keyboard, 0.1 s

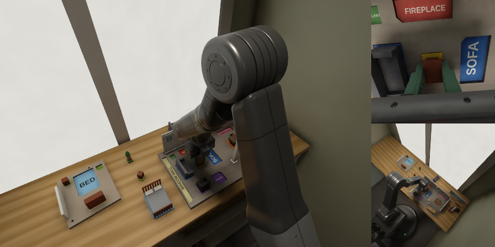R 44 691 487, 0 100 0, 86 0 51, 27. Base. Camera 731, -1 70 71, 100 2 0

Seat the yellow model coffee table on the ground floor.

> z15
